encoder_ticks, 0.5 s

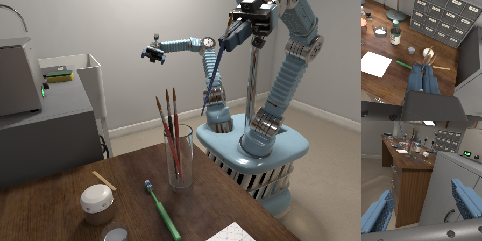R joints -45 -30 -58 105 41 75 68, 373 -313 161, 42 90 -7, 85 -37 37, 94. L joints 27 -14 15 73 -9 50 -4, 469 448 319, 88 22 -42, 27 -96 7, 6. Torso joints 239. Camera 789 877 391, -38 -82 -43, -89 44 -5
1539,1703,1389,3243,2517,2902,2817,94,2357,1890,2214,2878,1942,2621,2002,6,239

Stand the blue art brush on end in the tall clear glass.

1539,1703,1389,3243,2517,2902,2817,94,2361,1998,2253,2785,1884,2623,2034,0,239
